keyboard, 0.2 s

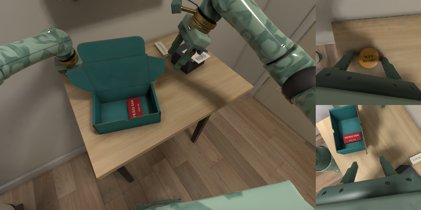R 56 330 416, -48 88 -2, -21 -9 97, 63. L -330 483 487, -6 96 26, 98 0 22, 81. Base. Head -10 55. Camera 499, 0 82 57, 100 0 0

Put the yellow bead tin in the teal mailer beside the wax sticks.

L> s1 x29
